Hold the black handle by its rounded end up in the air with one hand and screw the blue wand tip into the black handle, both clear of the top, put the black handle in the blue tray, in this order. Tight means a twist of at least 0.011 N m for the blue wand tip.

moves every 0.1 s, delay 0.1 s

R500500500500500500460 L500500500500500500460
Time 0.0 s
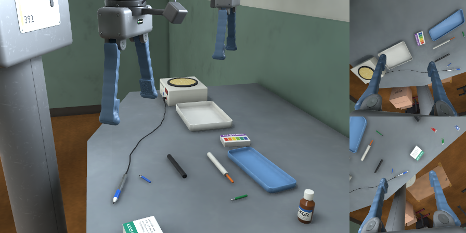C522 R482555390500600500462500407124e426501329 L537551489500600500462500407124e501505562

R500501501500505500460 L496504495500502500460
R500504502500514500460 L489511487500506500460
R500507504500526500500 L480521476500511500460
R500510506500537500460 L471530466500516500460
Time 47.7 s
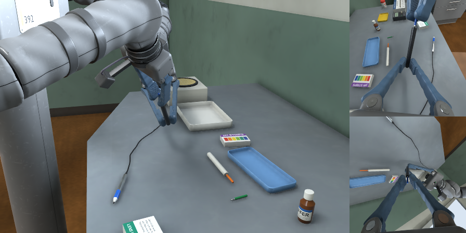C522 R493565435513577563414478546010e427533336 L497587450519560423403522494010e484532583

R500500499489442452500
R500500500489442452500
R500500500489442453500
R500500500490441453500
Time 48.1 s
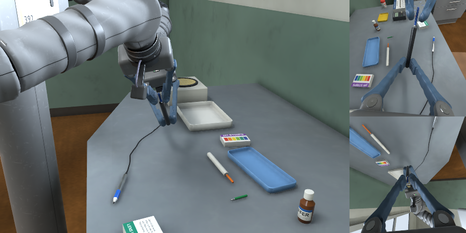C522 R493565434514577562406530485010e427529334 L497587450519560423403522494010e484532583

R500500500490441453500
R500500500490441452500
R500500500490442452500
R500500500490445454490
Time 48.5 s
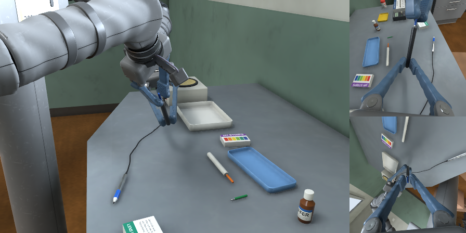C522 R493565435513577563459562433010e427527333 L497587450519560423403522494010e484532583

R500500500492458465500
R500500500496476481500
R500500500501506505500
R500500500506532526500
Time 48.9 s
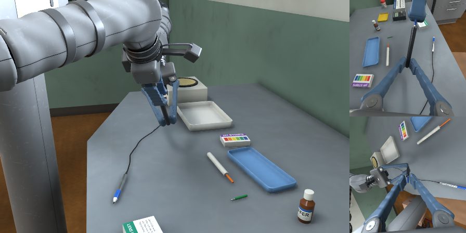C522 R493565434514577563502563423005e427525333 L497587450519560423403522494010e484532583

R500500500509550541500
R500500500510558548500
R500500500511561550500
R500500500511562551500
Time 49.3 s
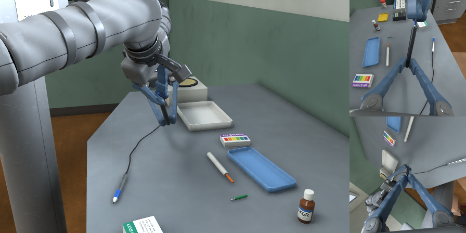C522 R493565435514577563432553450003e427527334 L497587450519560422403522494010e484532583

R500500499511562551500
R500500500511562551500
R500500500511562551500e499514505
R500500500511563551500
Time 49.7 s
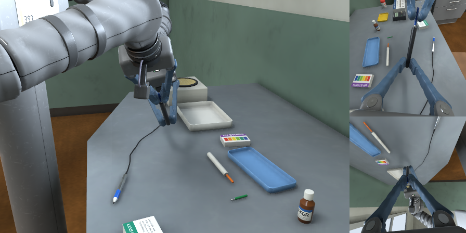C522 R493565434513577562401513505003e427530335 L497587450519561423403522494010e484532583

R500500500512563552500
R500500500512563552500
R500500500511563551500
R499499500511562551500
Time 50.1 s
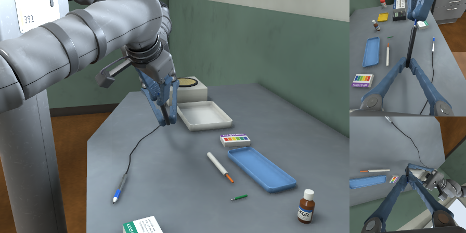C522 R493565434513577563444454569003e427535337 L497587450519560423403522494010e484532583

R499500500511562551500
R499500500511563552500
R500500500511563552500
R500500500511563552500
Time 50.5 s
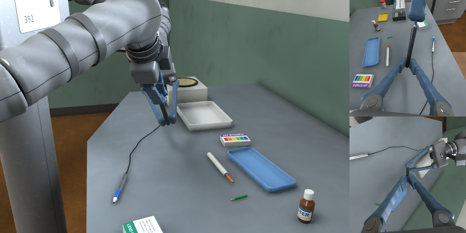C522 R493565434513577562528437572003e426540339 L496587450519560422403522494010e484532583

R500500500512562551500
R500500500512562551500e499520511
R500499500511562551500e499521512
R500499500511563552500
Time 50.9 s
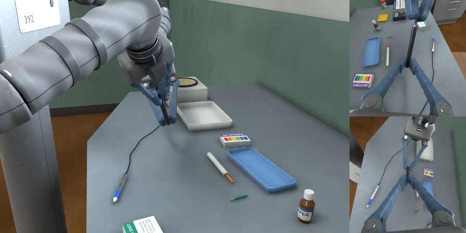C522 R493565434513577563591466522003e426545342 L497587450519560422403522494010e484532583

R500499500511563552500
R500500500512563552500
R500500500512562551500
R500500500511560549510
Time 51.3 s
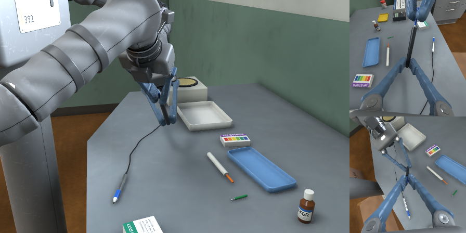C522 R493565434513577563587521455003e426552346 L497587450519560422403522494010e484532583

R500500500508545537504
R500500500505528524500
hold
R500500500501506505500
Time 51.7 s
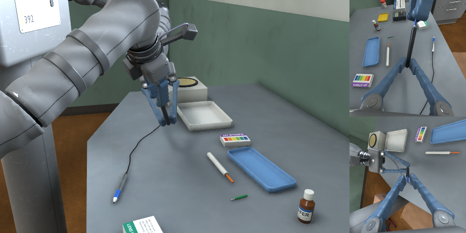C522 R493565434513577563552549430012e426556349 L497587451519560422403522494010e484532583

hold
hold
hold
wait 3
R500500500497480484500
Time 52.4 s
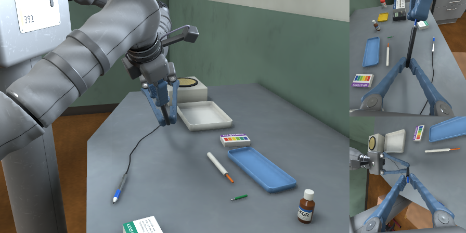C522 R493565434513577563549550429010e426556349 L497587450519560423403522494010e484532583

R500500500493461469500
R500500499491447457500
R500500499490441452500
R500500500489439450500
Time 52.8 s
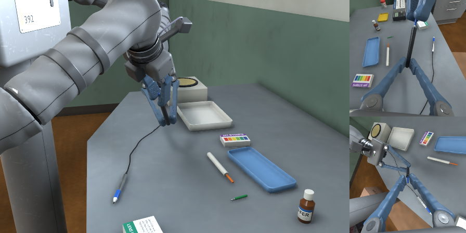C522 R493565434513577563585524453010e426551345 L497587450519560423403522494010e484532583

R500500500489438449500
R500500500489437448500e500482489
R499500500489437449500e500484490
R499500500489437449500
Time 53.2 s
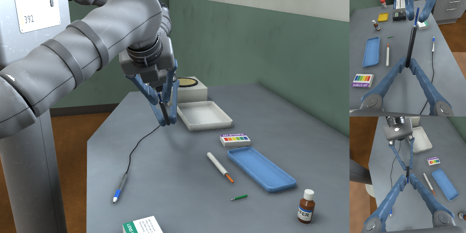C522 R493565434513577562593469519010e426545341 L497587450519560423403522494010e484532583

R500500500489437449500
R500499499489437449500
R501499499489437448500
R500500500489437448500
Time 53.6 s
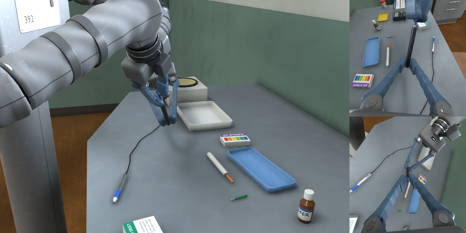C522 R493565434513577562542439567010e427540339 L497587450519560423403522494010e484532583

R500500500489437449500
R500500500489438449500
R500500500489438449500
R500500499489437449500
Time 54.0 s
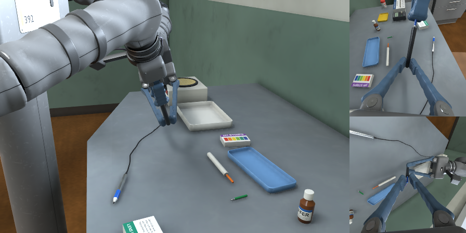C522 R493565435514577562457448574010e427535337 L497587450519560423403522494010e484532583

R500500500489437449500
R500500500489437449500
R500500500489437449500
R500500500489437449500
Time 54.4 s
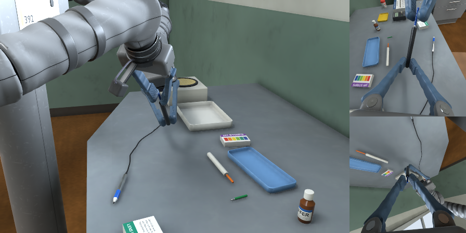C522 R493565434514577562402504518010e427530335 L497587450519560423403522494010e484532583

R500500500489437449500
R500499500489437448500
R500500500489437449500
R500500500489437449500
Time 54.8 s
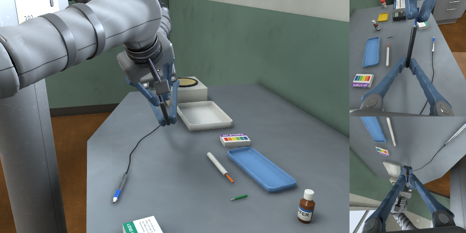C522 R493565435514577563422548459010e427528334 L497587450519560423403522494010e484532583

R500500500489440451490
R500500500492454463500
R500500500495475479500
R500500500501505504500
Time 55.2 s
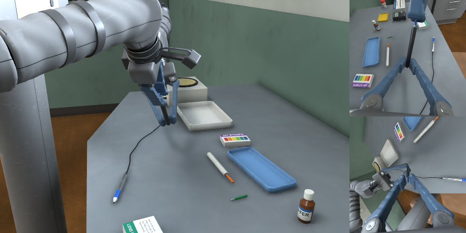C522 R493565435514576563493564424010e427525333 L497587450519560423403522494010e484532583

R500500500506532526500
R500500499509550541500
R500500499510558547500
R500500500511561550500
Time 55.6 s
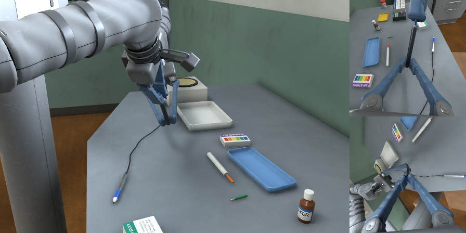C522 R493565435514576563469564429003e427526333 L497587450519560422403522494010e484532583

R500500500511562551500
R500500500512562551500
R500500500511562551500
R500499500511563551500
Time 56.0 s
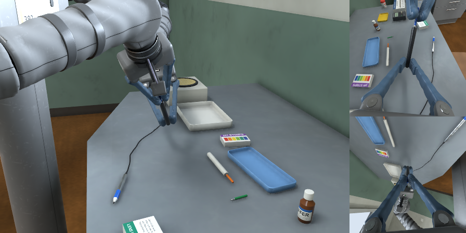C522 R493565435514577563408533479003e427529334 L497587450519560423403522494010e484532583

R500500500511563551500
R500500500511563551500
R500500499512563551500
R500500499512563551500
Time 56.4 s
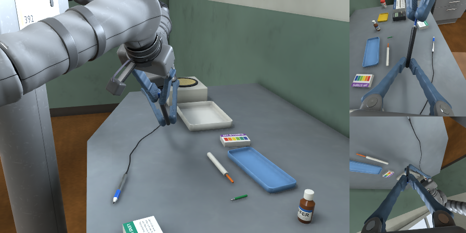C522 R493565435514577562420472552003e427533336 L497587450519560423403522494010e484532583

R500500500512563551500e499516507
R500499500511563551500e500517508
R500499500511563551500
R499500500512563551500
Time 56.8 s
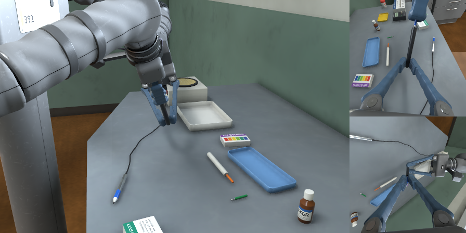C522 R493565434514577562484440578003e426537337 L497587450519560423403522494010e484532583

R500500500512563551500
R500500500512562551500
R500499500512562552500
R500499500512562552500
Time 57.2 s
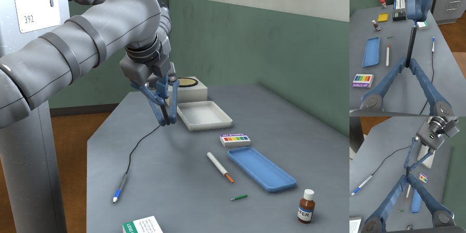C522 R493565434514577562566446552003e426542340 L497587450519560422403522494010e484532583

R500500500511563552500
R500500500511563551500
R500500500511563551500
R500499500512563551500
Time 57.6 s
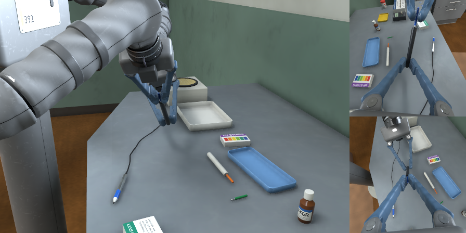C522 R493565435513577562599493488003e426548343 L497587450519560422403522494010e484532583

R500499500511560549510
R500500500509545537504
R500500500506528523500
R500500500503514511500
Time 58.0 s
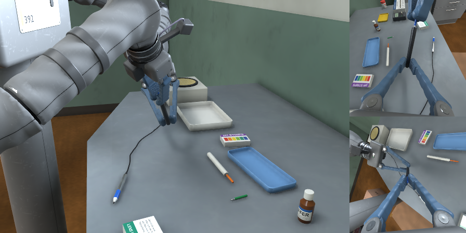C522 R493565434513577563559545433012e426554348 L497587451519560422403522494010e484532583

hold
hold
hold
hold
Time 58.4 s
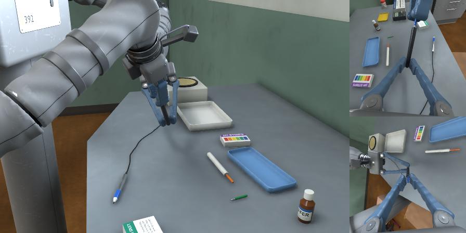C522 R493565435514577563550549429010e426555349 L497587451519560423403522494010e484532583

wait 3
R500500500497482486500e500496497
R500500500494464471500e500490492
R500500499491451460500
R500499499490445455500
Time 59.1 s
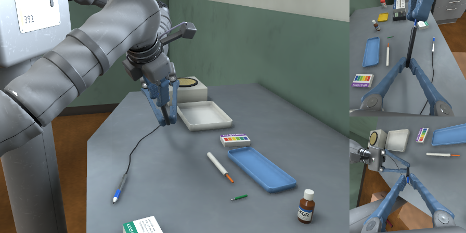C522 R493565435513577563572536441010e426553347 L497587450519560423403522494010e484532583

R499500500489443453500
R500500500489442452500
R500500500490442452500
R500500500490442453500
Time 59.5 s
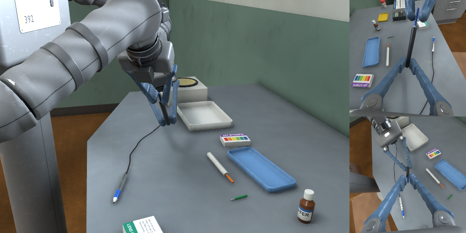C522 R493565435514577562599486496010e426546342 L497587450519560423403522494010e484532583

R500500499490442453500
R500500500490442452500
R500499500490442452500
R500499500490442452500
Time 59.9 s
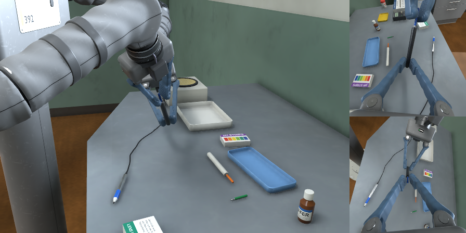C522 R493565434514577563563445554010e426541339 L497587450519560423403522494010e484532583

R500500500489442452500
R500500499489442452500
R500500500490442452500
R500500500490442452500
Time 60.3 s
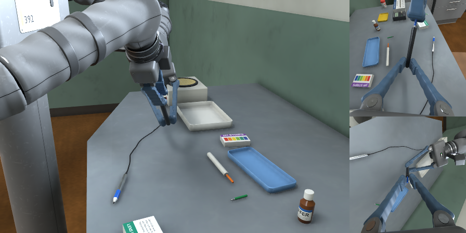C522 R493565434514577562497437578010e426537337 L497587450519560423403522494010e484532583

R500500500490442452500
R500500500490442452500
R500500500489442452500
R500500499489442452500
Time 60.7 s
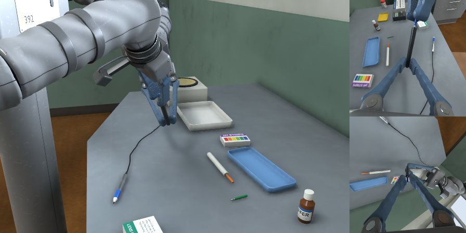C522 R493565435514576563425467557010e426533335 L497587450519560423403522494010e484532583

R500500500489442452500
R500500500489442453500
R500500500489442453500
R500499500490442453500
